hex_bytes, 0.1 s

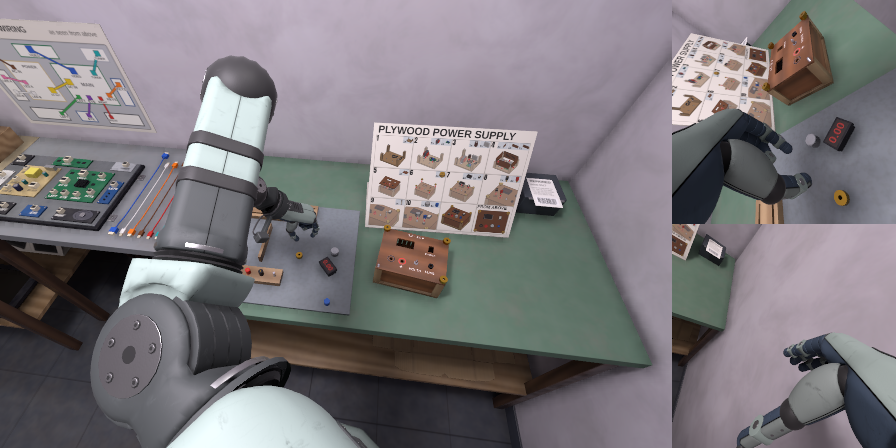R 521 214 -184, 0 100 0, 69 0 73, 81, tips 13 -10 103, 18 89 104, 3 90 105, -11 90 102. L -78 638 461, 0 100 -1, -96 0 -28, 16, tips 12 -19 104, 12 -59 106, 5 -36 63, -8 -34 55. Base. Head 43 52. Camera 764, 0 79 62, 100 0 0

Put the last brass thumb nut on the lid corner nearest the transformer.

8008008008008008000008008008008008008008008008008008008007D08428007F68027A5CC7800800800800800800800800800800800800800800800800800
